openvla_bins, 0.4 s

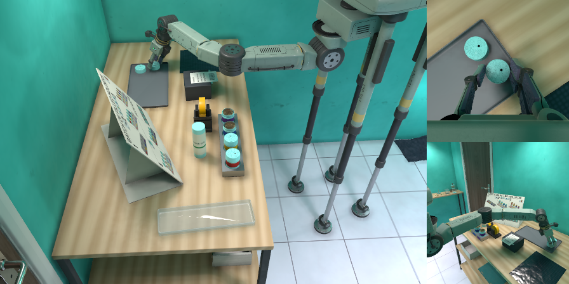R -275 -371 1797, -36 48 80, 53 -60 60, 49. Base. Camera 1031, -2 -71 -70

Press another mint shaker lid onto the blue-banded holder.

153 120 76 127 117 117 83 128 128 128
